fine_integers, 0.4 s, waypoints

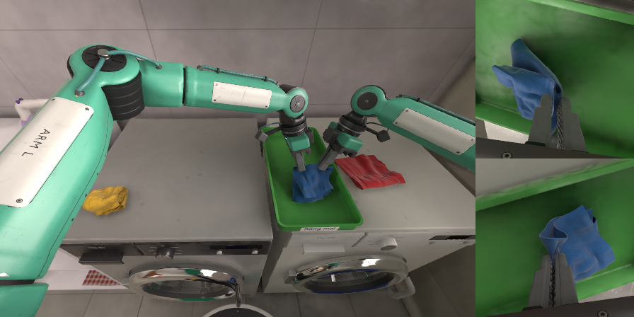R 535 -260 82, -18 32 -93, -98 0 19, 3. L 534 -192 81, -19 -31 -93, 98 0 -20, 8. Base. Head 0 45. Camera 137 -3 511, 71 0 -71, 0 -100 0
53541,-26008,8159,-20890,21501,5417,291,53382,-19205,8146,20876,21656,-5495,778,0,0,0,-7,7837

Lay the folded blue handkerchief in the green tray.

57911,-25970,4127,-21237,22677,8100,162,57704,-19299,4119,21168,22738,-8329,772,-2,1,-3,-3,7838
